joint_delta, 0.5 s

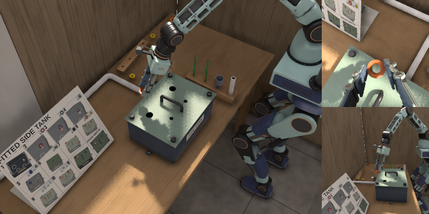R joints -32 44 19 88 -25 29 17, 505 470 236, 27 28 -92, 72 -70 0, 40. Torso joints 338. Base. Camera -113 1239 1324, 36 -52 -78, -82 -57 -1

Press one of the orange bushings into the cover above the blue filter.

R406490465513490496584490 B500500500
